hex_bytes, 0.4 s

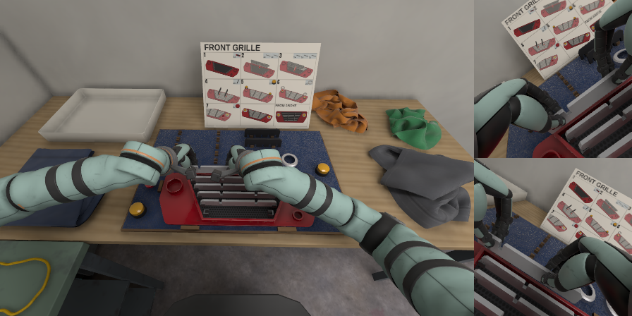R -22 444 320, -34 93 11, 1 -11 99, 1, tips 13 33 104, 17 47 105, 3 47 106. L -123 444 322, 22 97 8, -1 8 -100, 1, tips 13 -33 105, 18 -46 105, 3 -46 106. Base. Head 0 41. Camera 540, 0 78 62, 100 0 0

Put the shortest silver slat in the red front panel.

5E8436726800800800FFF800800800800800800800800800A3FBCE87A800800800FFF800800800800800800800800800800800800800800
